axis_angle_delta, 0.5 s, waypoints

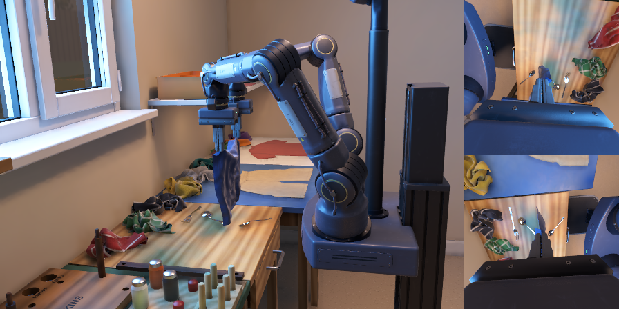R 428 -178 1056, 0 -1 -100, -100 0 0, 2. L 430 37 1056, 0 -1 -100, 100 0 0, 1. Base. Camera 41 1355 1353, 25 -94 -23, -97 -25 -4

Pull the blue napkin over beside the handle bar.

right position: 0.0 -0.1 0.0; rotation: 0.27 -0.59 0.76 0.1; gripper: 0.0
left position: 0.0 -0.2 -0.1; gripper: 0.5
base: 0.0 0.0 0.0
